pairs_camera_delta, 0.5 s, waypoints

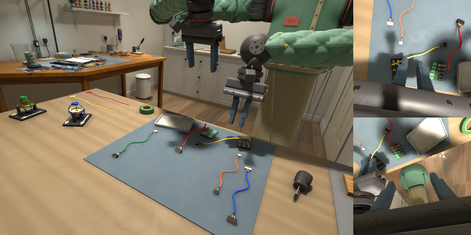R 79 -162 612, 10 80 59, -75 -32 58, 72. L 179 12 588, -20 96 21, -83 -28 48, 19. Camera 338, 6 -90 -43

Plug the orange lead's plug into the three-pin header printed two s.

R: position x=+0 y=-3 z=-1 rotation rx=+0.2 ry=+0.0 rz=+0.0 | L: position x=+13 y=+54 z=-26 rotation rx=+12.6 ry=+4.9 rz=-6.8
